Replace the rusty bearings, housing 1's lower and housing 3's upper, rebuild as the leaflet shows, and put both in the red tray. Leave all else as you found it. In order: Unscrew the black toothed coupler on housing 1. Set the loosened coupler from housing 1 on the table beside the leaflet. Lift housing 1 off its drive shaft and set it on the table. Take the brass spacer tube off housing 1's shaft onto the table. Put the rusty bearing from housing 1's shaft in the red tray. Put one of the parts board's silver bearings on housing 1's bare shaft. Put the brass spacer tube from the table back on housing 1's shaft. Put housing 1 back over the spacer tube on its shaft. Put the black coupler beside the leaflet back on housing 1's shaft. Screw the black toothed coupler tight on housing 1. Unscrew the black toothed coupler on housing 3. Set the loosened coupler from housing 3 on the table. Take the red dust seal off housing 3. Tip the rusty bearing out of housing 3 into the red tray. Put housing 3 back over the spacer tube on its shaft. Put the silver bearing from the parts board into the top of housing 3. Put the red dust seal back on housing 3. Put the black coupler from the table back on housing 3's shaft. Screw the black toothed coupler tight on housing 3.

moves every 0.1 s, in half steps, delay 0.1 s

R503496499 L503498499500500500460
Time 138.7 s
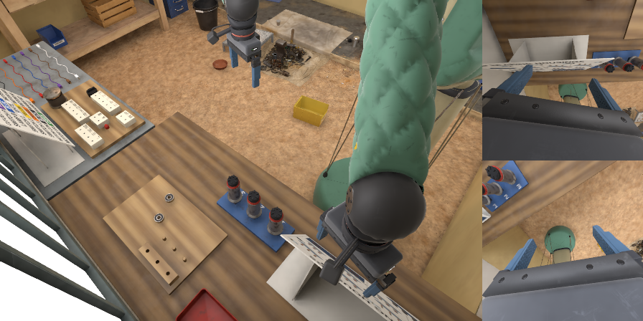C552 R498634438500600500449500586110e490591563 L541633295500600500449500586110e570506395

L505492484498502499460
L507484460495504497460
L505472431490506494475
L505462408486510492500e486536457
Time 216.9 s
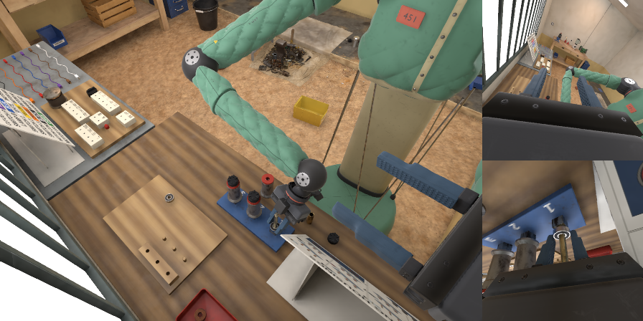C552 R516706346458587474553500415030e465635459 L527560291436510576572474564060e622647310

hold
hold
R503500500500500500516
hold
hold
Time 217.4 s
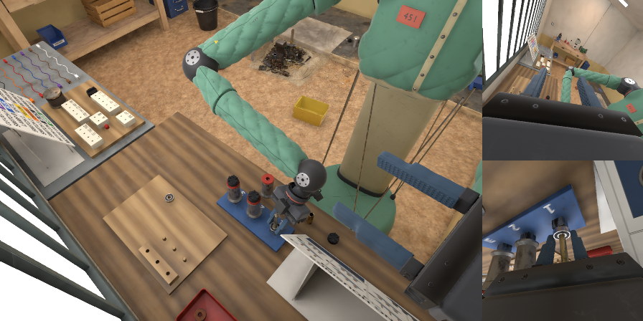C552 R516706346457586473553500415032e465635459 L527560291436510576572474564060e622647310

R501498502
R503492503
R503474503e495484491
R503452500
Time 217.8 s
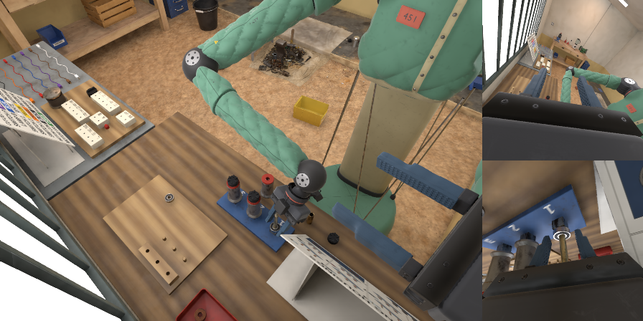C552 R516706346458587474553500415046e464633459 L527560291436510576572474564060e622647310

R502430499
R503412500
R503404500
R508412504503496500487e488458486
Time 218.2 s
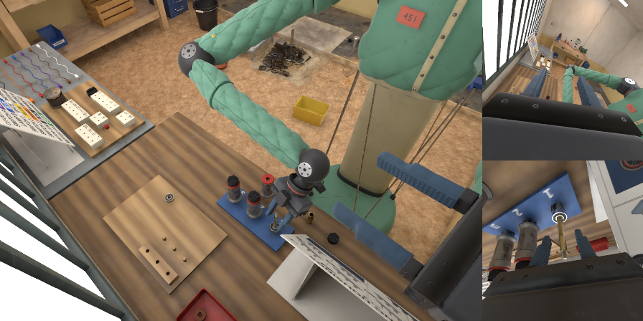C552 R516693346457586473553500415046e462629459 L527560291436510576572474564060e622647310

R539442512519474495500
R569480521535452489500
R582512523541438484500
R582532523542434481500
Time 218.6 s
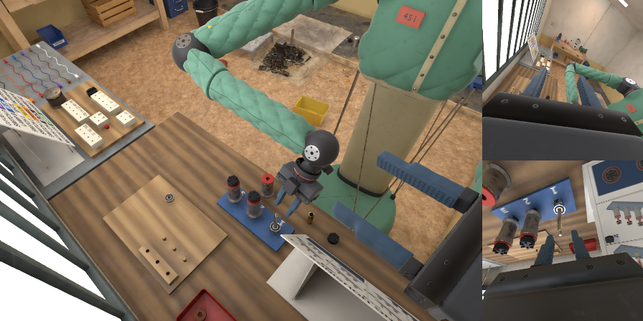C552 R525681349468592479572510431033e460620454 L527560291436510576572474564060e622647310

R579544523538430477500
R574552524532428473500
R562558521524436475500e512516483
R545560517517450480500
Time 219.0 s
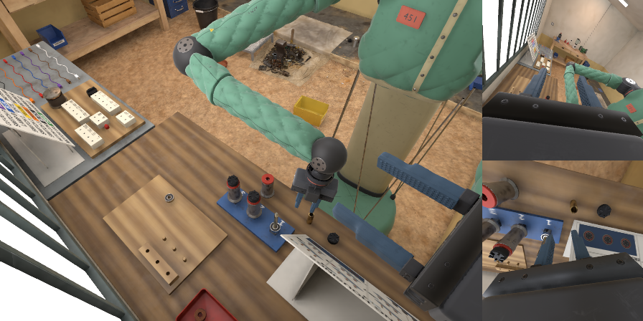C552 R540690353489599493596509474033e462621450 L527560290436510576572474564060e622647310

R527548511510470487500
R511530504
R501514502
R501506502
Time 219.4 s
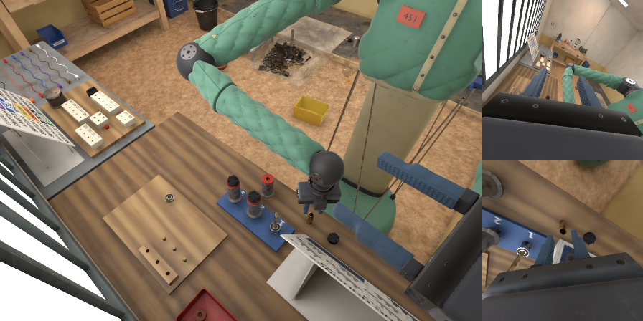C552 R546700355500600500600500498033e464624449 L527560290436510576572474564060e622647310

R501502502
hold
hold
hold
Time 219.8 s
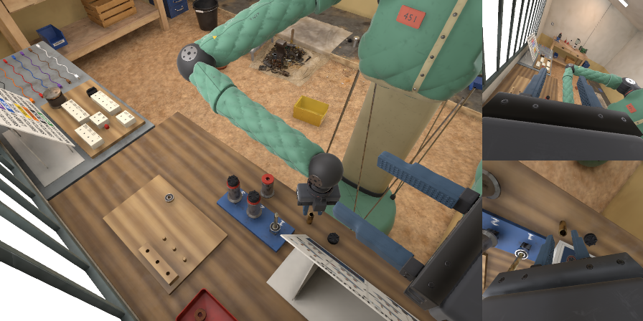C552 R546701355500600499600500498033e464625449 L527560290436510576572474564060e622647310

hold
hold
R501498504
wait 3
R501512502
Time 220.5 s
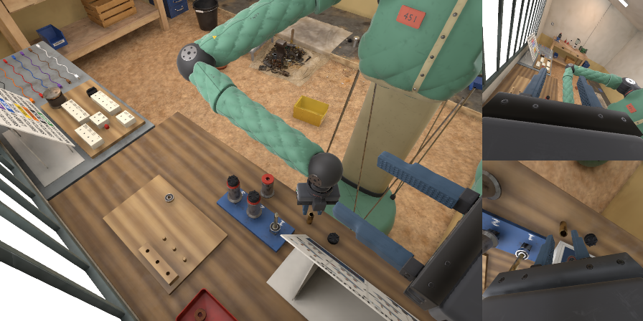C552 R545701356500600499600500498033e464625449 L527560291436510576572474564060e622647310

R503528503502500499500
R503532503
R500526500
R503518500
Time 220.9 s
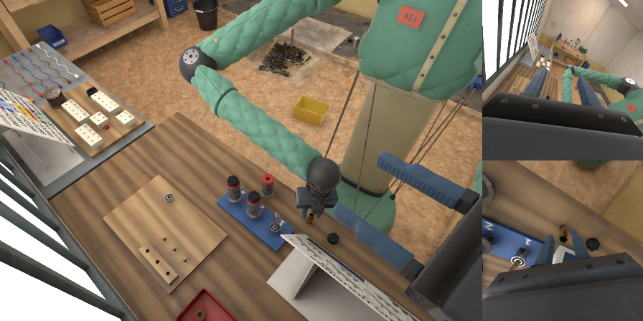C552 R545707356500600500600500498033e465628449 L527560290436510576572474564060e622647310

R503510500
R501504502
hold
hold
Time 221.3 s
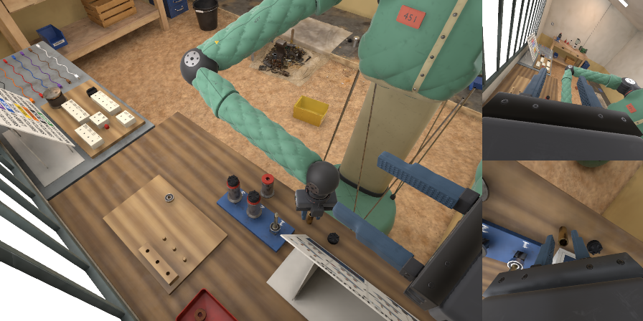C552 R546710356500600500600500498033e465629449 L527560291436510576572474564060e622647310

R501498502501500502467
hold
hold
hold
R501486502
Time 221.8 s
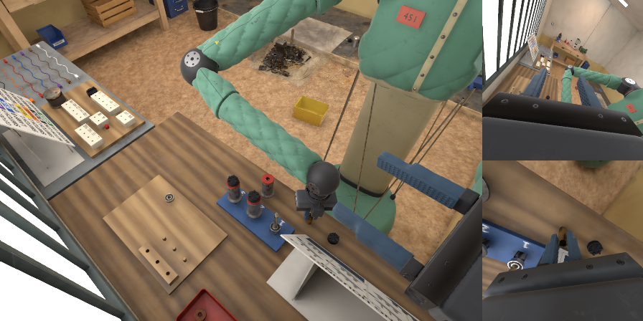C552 R546710356500600501600500498017e465629449 L527560290436510576572474564060e622647310

R501470502
R503454500
R503444500e492472491
R501452502
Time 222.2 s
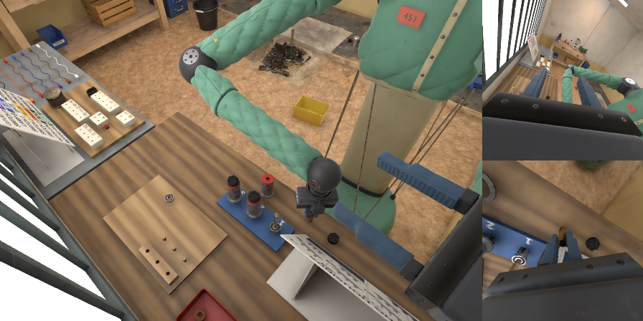C552 R546704356500600501600500498017e464627449 L527560290436510576572474564060e622647310

R501474502
hold
R503498500
hold
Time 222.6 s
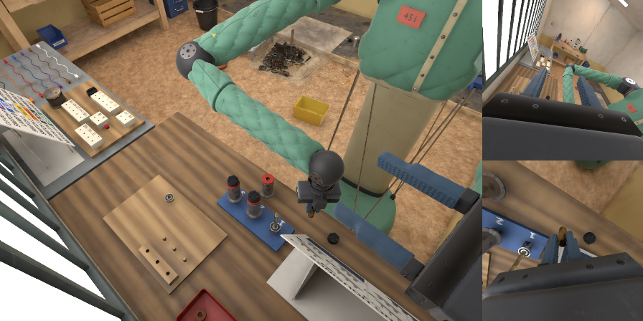C552 R545698356500600501600500498017e463623448 L527560290436510576572474564060e622647310

hold
R498482501497500500500
R494464499
R476442494
R457426489
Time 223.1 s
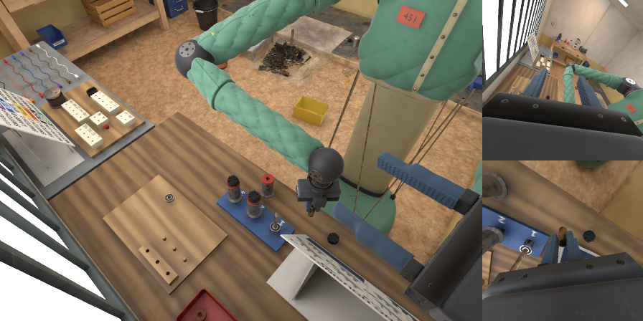C552 R545695356500600500600500498017e463622449 L527560290436510576572474564060e622647310

R442420486
R436422483
R429424481
R427432480e486456514
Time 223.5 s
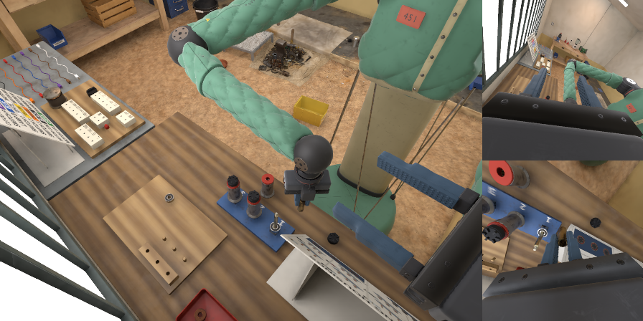C552 R533679352500600500600500498017e458612453 L527560291436510576572474564060e622647310

R433456482
R443484485
R470506491
R492514496
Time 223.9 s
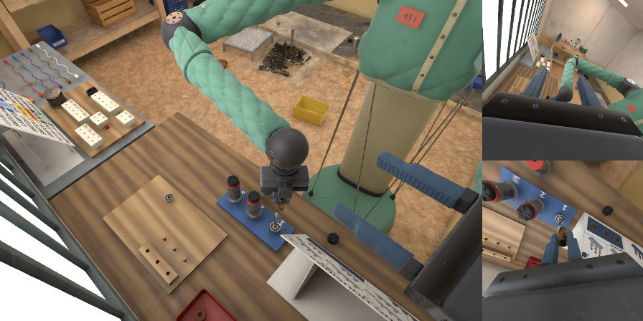C552 R517671348500600500600500498017e456606458 L527560291436510576572474564060e622647310

R503512500
R504506502
hold
hold
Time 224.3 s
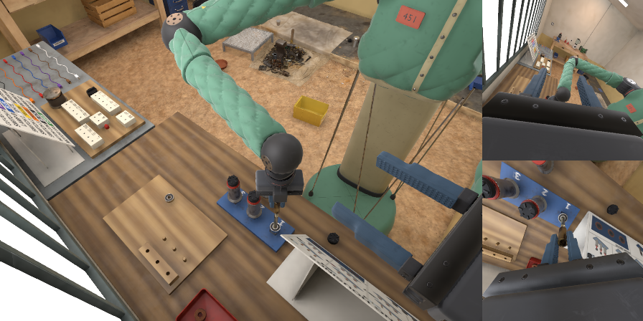C552 R517673348500600500600500498017e456607458 L527560291436510576572474564060e622647310

hold
R502508499500502500500
R503518497
R504524499
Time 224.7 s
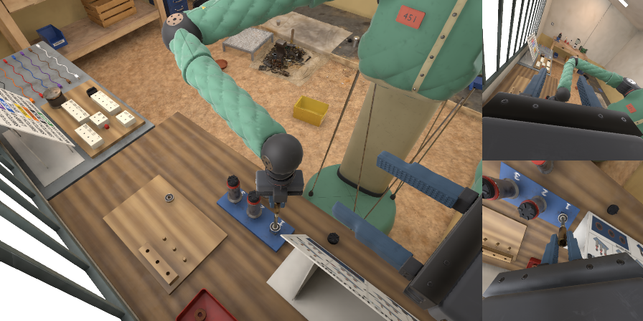C552 R517674348500600500600500497017e456607458 L527560291436510576572474564060e622647310

R503526500
R503530500
R503538500
R503554500
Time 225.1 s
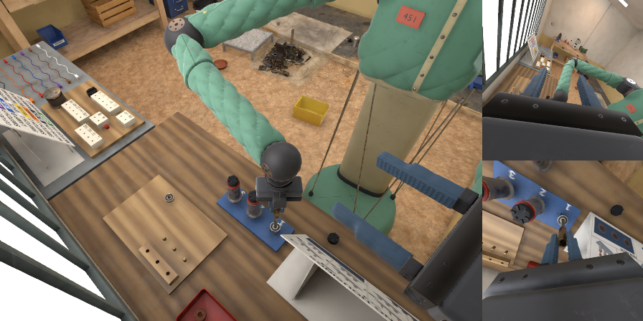C552 R517682347500600500600500497017e457612458 L527560291436510576572474564060e622647310

R503566503e511530488
R501556502
R501540502
R503524500
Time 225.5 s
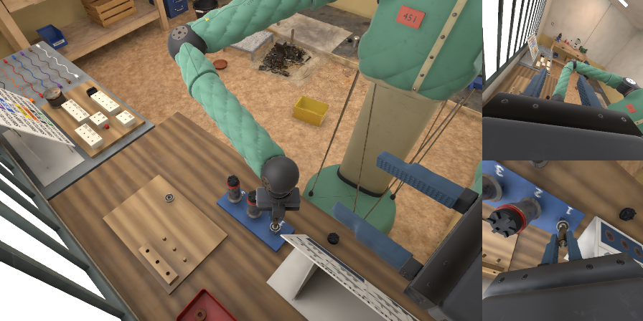C552 R517695347500600500600500497017e458617457 L527560291436510576572474564060e622647310

R503510500
hold
hold
R501498502
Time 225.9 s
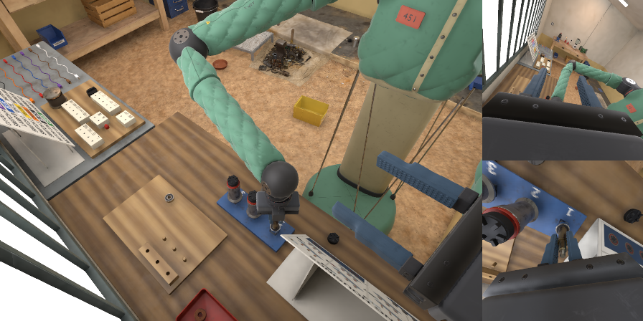C552 R517697347500600500600500497017e459618457 L527560291436510576572474564060e622647310

hold
hold
R503498500501500502516
hold
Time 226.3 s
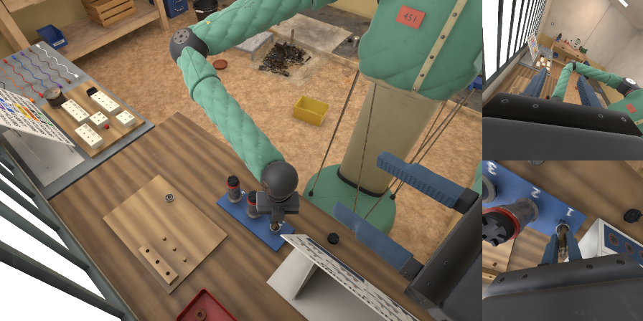C552 R517697347500600500600500497017e459618457 L527560291436510576572474564060e622647310

R503498500500500500500
hold
R503494503
R503476503
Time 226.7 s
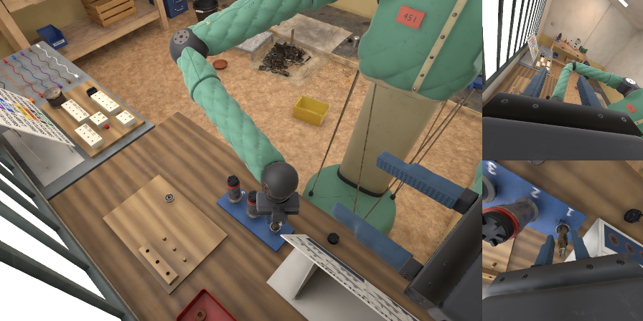C552 R517697347500600500600500497033e459618457 L527560291436510576572474564060e622647310

R503454500
R502428499
R502414506500494500524
R501424536500470500500
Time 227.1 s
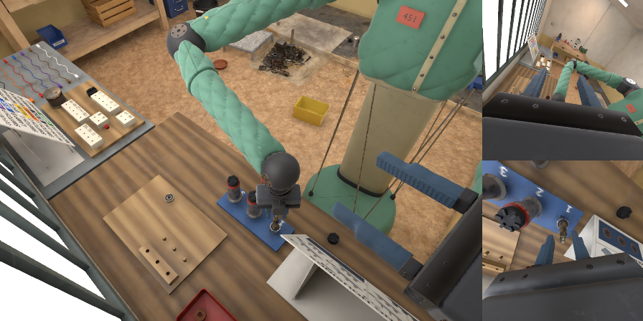C552 R517684348500600500600500498033e457612458 L527560291436510576572474564060e622647310

R498442564500444500500
R495470582500426500500
R495490585500420500500e484472562
R494504583503418500500e487478560
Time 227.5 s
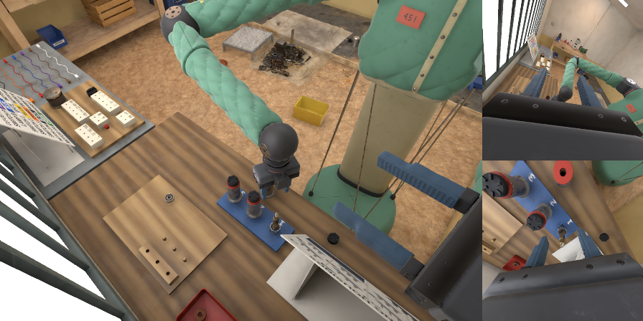C552 R516677363500600499589500546057e453604472 L527559291436510576572474564060e622647310

R496510579503418500500
R498522579500418500500
R499532577500420500500
R499548561502430499500
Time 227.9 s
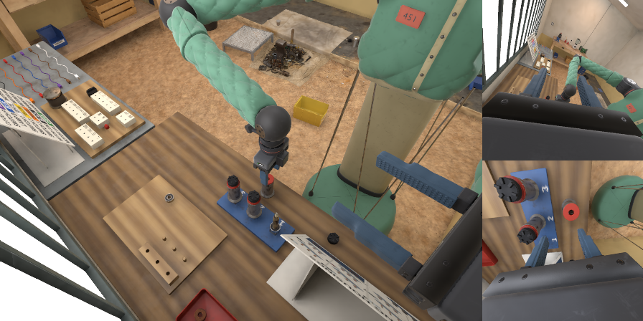C552 R515680378500600499552501585057e451602483 L527560291436510576572474564060e622647310

R499556537500446500500e503512516
R501548517501470502500
R502530506
R503514500
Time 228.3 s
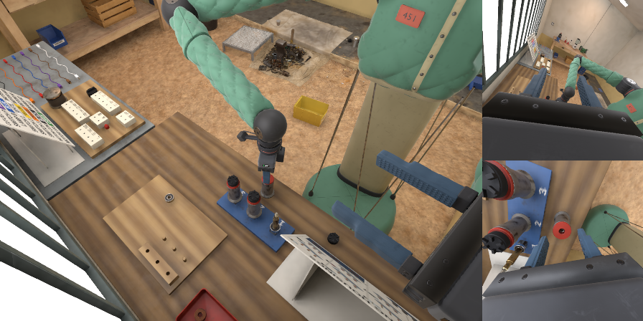C552 R514692386500600500522500598057e451605490 L527560291436510576572474564060e622646310

R503504500
hold
hold
hold
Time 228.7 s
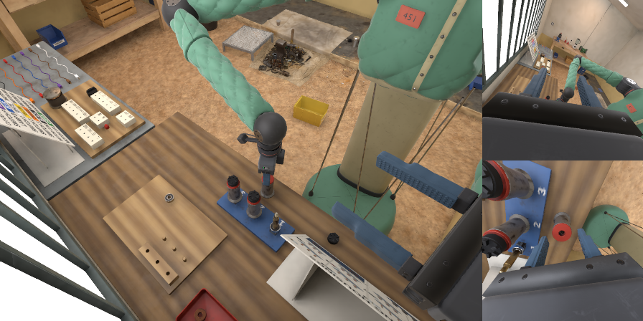C552 R514693386500600500522500598057e452605490 L527560291436510576572474564060e622646310

R503498500
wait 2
R503516497
R505534496
R503540497
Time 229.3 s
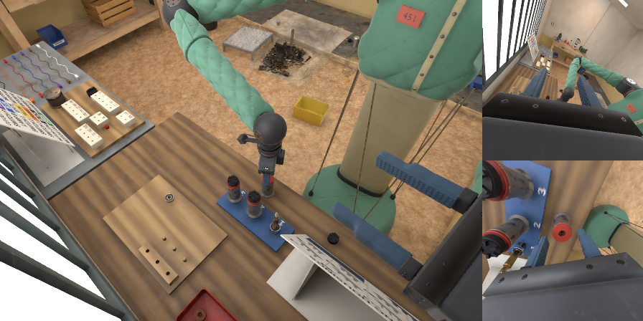C552 R514696385500600500522500598057e452607489 L527560291436510576572474564060e622646310

R503532500
R503524500
R503516500
hold
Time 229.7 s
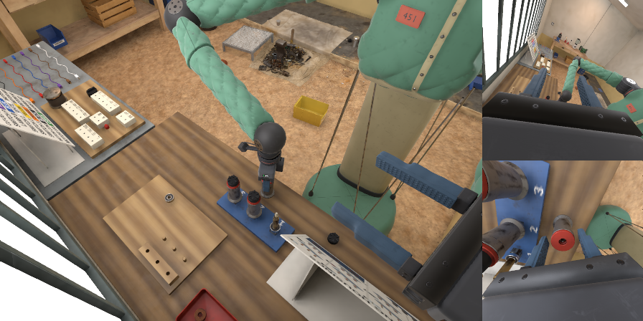C552 R514702385500600500522500598057e453610488 L527560291436510576572474564060e622646310

hold
R503496500499498498460
R503498500499500498460
R503498500500500500460
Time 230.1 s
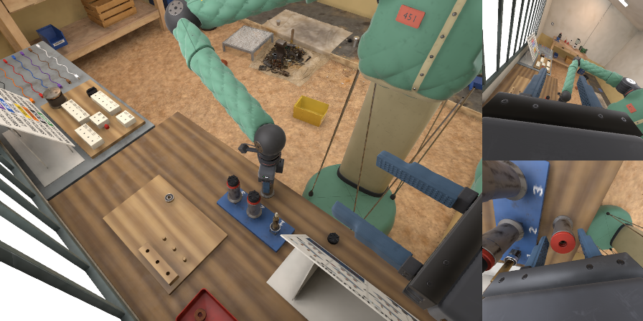C552 R514703385501600500521500598057e453610489 L527560291436510576572474564060e622646310

R503496500500500500460
R503496500500500500490
R503496500500500500490
R504494499498500501490
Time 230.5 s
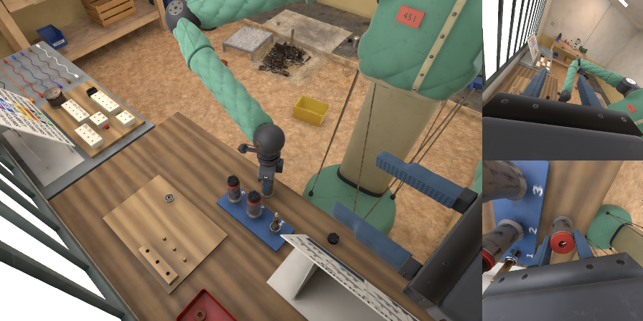C552 R514703385501600500522500598041e453610489 L527560291436510576572474564060e622646310

R503478500
R504460502
R503446500e495474494
R501442502
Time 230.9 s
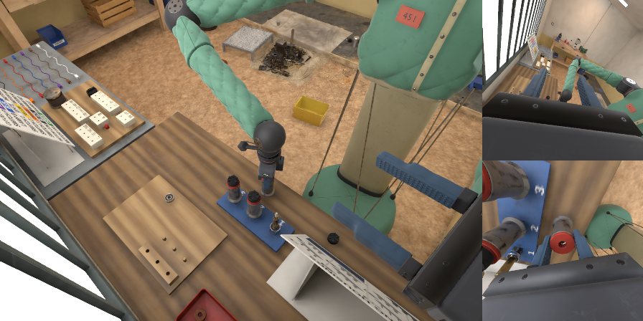C552 R514700385500600499522501598041e452609490 L527560291436510576572474564060e622646310

R503460500
R503486500
hold
hold
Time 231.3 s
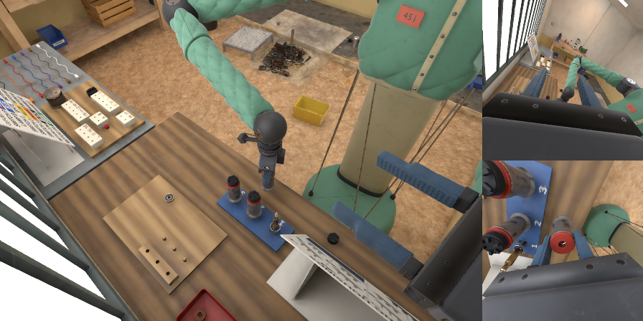C552 R514692385500600499522501598041e451605490 L527560291436510576572474564060e622646310

hold
hold
hold
R504496499
hold
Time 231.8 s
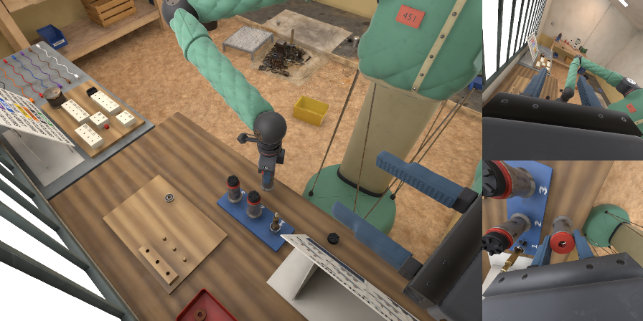C552 R514692385500600499522501598041e452605490 L527560291436510576572474564060e622646310

hold
hold
R503480500501500502500
R503462497
R505436488
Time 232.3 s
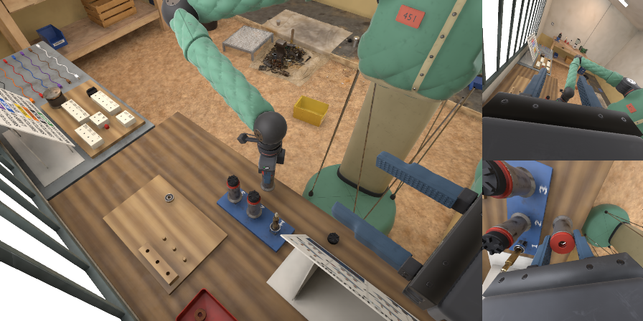C552 R514691385500600500522500598041e451604490 L527560291436510576572474564060e622646310

R505416475
R505412456
R509418438e499468433
R510432421e502472418
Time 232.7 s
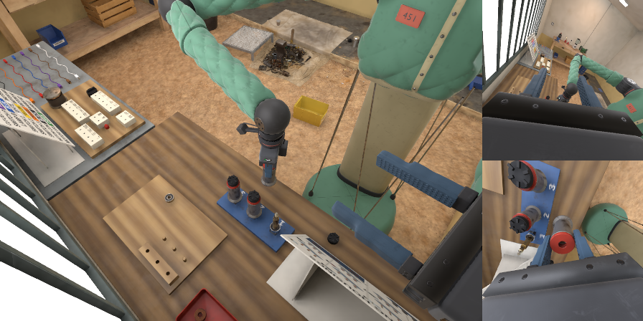C552 R514675379500600500522500598041e451599485 L527559291436510576572474564060e622646310

R508444413
R510456409500500500500
R510464409
R510488421
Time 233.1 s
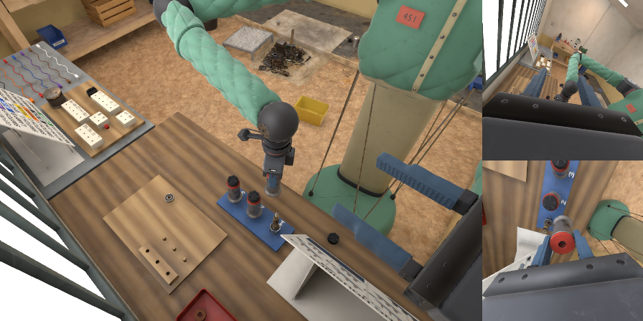C552 R516663360500600500522500598041e452593468 L527560290436510576572474564060e622647310

R509512438
R505522465
R502520490
R503512503
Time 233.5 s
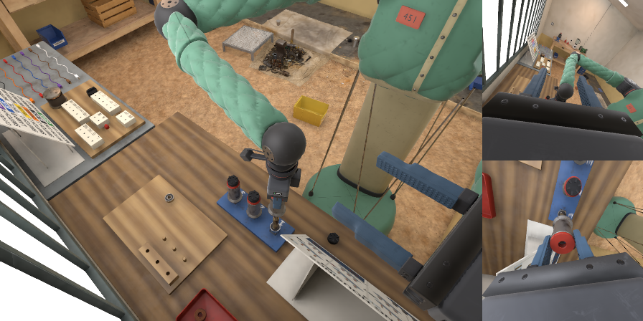C552 R517665347500600501522499598041e455595456 L527560290436510576572474564060e622647310

R503504503
R503500503
hold
hold
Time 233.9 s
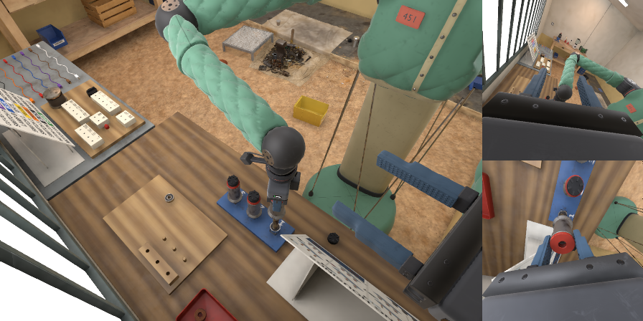C552 R517667347500600500522500598041e455596455 L527559291436510576572474564060e622647310

hold
R503510500
R503524500
R501546502e507522486
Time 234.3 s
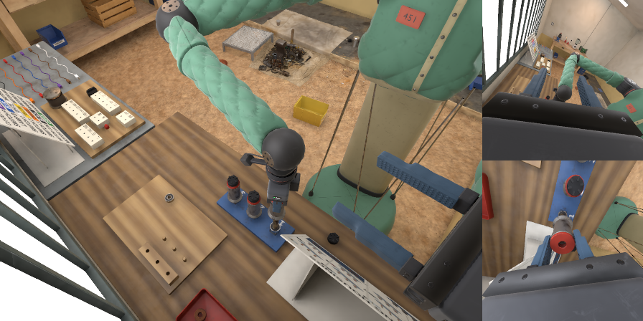C552 R517670347500600500522500598041e455598455 L527560291436510576572474564060e622647310

R501562502
R501564502
R504552502
R504534502
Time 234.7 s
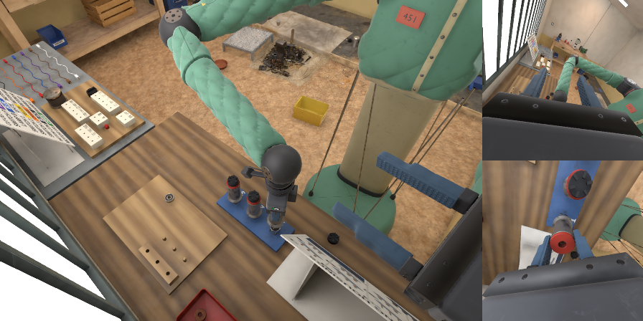C552 R517682347500600500522500598041e456602455 L527560291436510576572474564060e622647310

R501524502
R501522502
R503522500
R503520500
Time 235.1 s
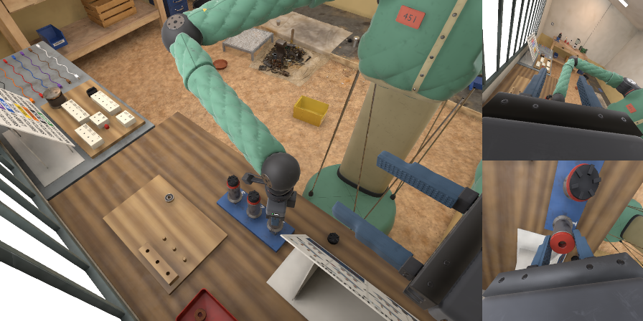C552 R517690347500600500522500598041e457607454 L527560291436510576572474564060e622647310

R501518502
R503514503
R504508502
R503502500
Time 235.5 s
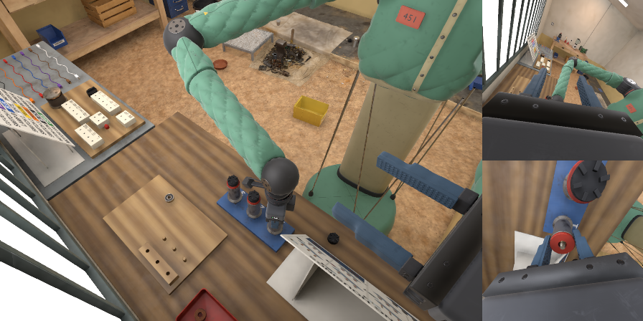C552 R517694347500600500522500598041e457608455 L527560291436510576572474564060e622647310

hold
hold
R503498500500500500516
hold
hold
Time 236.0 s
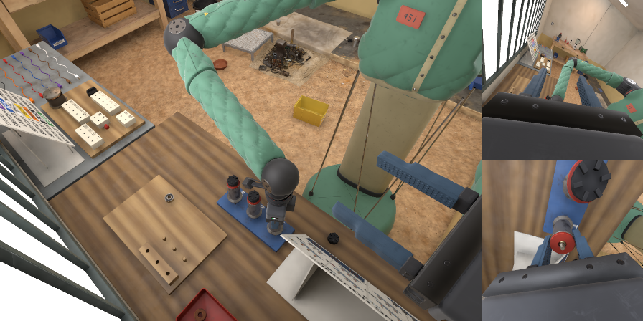C552 R517694347500600500522500598047e457609454 L527560291436510576572474564060e622647310

hold
R501490502
R501474502
R503454500
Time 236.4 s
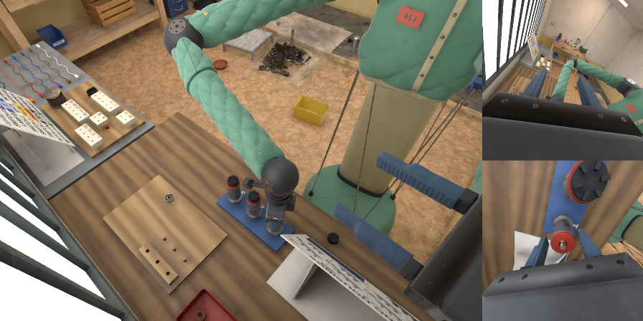C552 R517692347500600500522500598057e457608455 L527560291436510576572474564060e622647310

R503436500
R522440498500486500489
R555462494500462500500e510484458
R579488489501440502500e517492439
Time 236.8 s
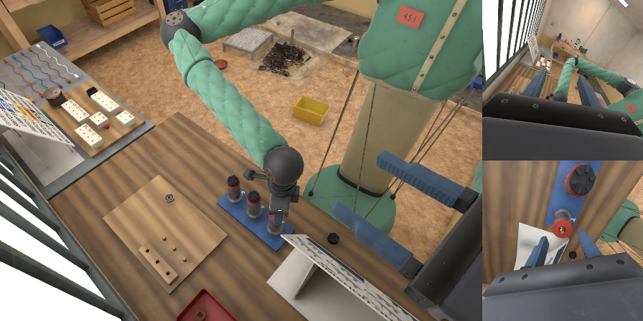C552 R522681346500600500508500600046e457602452 L527559291436510576572474564060e622647310

R585512487501428502500e525506430
R584528488500422500500e528516433
R578532490500422500500e527516439
R573534491500424500500
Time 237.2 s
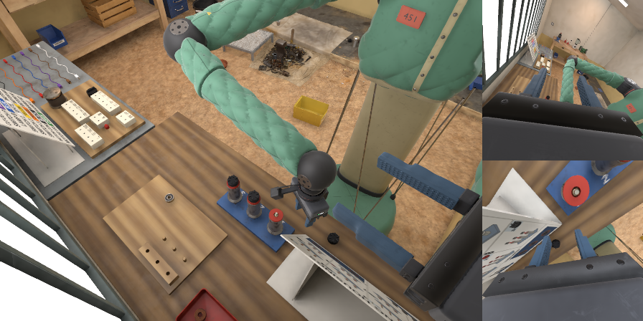C552 R537685344500600500460500592046e460603442 L527560290436510576572474564060e622647310

R573534491500422500500
R575540493502422499500
R576546491500424497500
R566554492499432498500
